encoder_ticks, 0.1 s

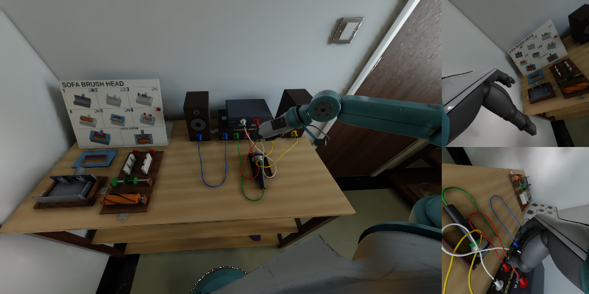R joints 72 87 -71 121 92 -40 -51, 466 -332 143, 41 -14 -90, 31 95 -1, 4, tips 17 33 107, 18 61 108, 7 44 74. L joints 101 73 -38 113 88 -110 36, 418 379 418, 0 0 -100, -100 0 0, 96, tips 15 12 123, 21 -106 124, 4 -106 125. Torso joints 256. Base. Head -23 47. Camera 162 -31 530, 63 -27 -73, -39 -92 0
2867,3040,1237,3428,3099,1594,1468,4,17,33,107,18,61,108,7,44,74,3200,2877,1614,3338,3044,798,2452,96,15,12,123,21,-106,124,4,-106,125,256,0,0,2048,1784,2583

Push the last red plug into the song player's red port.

2843,3103,1230,3552,3022,1628,1568,5,17,33,107,18,61,108,7,44,75,3200,2876,1614,3338,3044,798,2452,96,15,12,123,21,-106,124,4,-106,125,256,0,0,2048,1786,2583
